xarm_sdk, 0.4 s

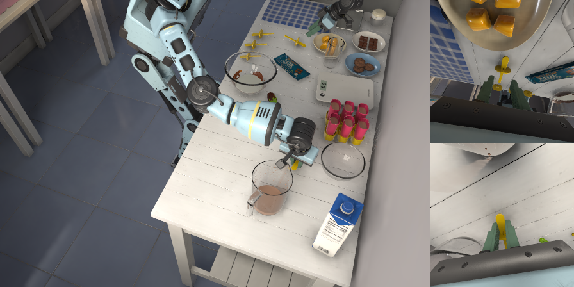R 607 -449 37, 5 22 -97, -98 21 -1, 14. L 500 213 84, -60 0 -80, -1 -100 1, 35. Base. Camera 614 -1196 1057, -23 56 -79, 93 36 -1
right.set_servo_cartesian([607.1, -448.8, 37.4, -179.6, 12.9, -101.8])
right.set_gripper_position(111)
left.set_servo_cartesian([499.7, 212.8, 83.9, 179.4, 37.0, -0.8])
left.set_gripper_position(273)
base.move(0.0, 0.0, 0.0)

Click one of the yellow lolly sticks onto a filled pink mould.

right.set_servo_cartesian([551.0, -430.8, 72.7, -179.6, 12.8, -123.5])
right.set_gripper_position(3)
left.set_servo_cartesian([499.5, 212.8, 84.1, 179.4, 37.0, -0.8])
